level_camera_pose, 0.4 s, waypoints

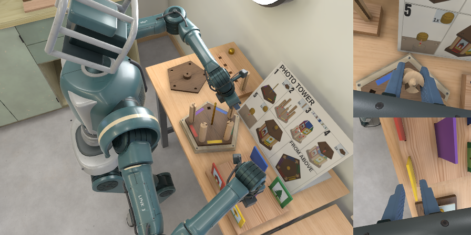R 190 882 278, 3 100 3, 92 -4 39, 26. L 232 917 681, 43 89 13, 30 0 -95, 26. Base. Camera 1052, -1 83 56, 100 1 0
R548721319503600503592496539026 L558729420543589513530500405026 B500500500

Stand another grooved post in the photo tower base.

L558734420543589513530500405001
